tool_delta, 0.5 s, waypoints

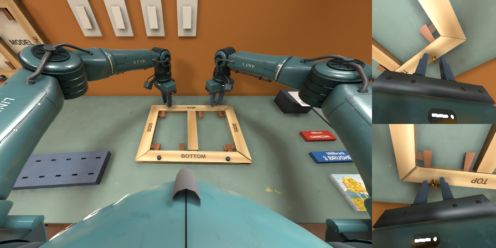R 147 377 494, 1 100 1, -95 1 -32, 30. L -93 377 495, 1 100 0, -64 0 77, 30. Base. Head 0 47. Camera 1222, 0 73 68, 100 0 0

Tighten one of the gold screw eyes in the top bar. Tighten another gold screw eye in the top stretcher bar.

R500499501499501493470 L500500500500500492470 B500500500
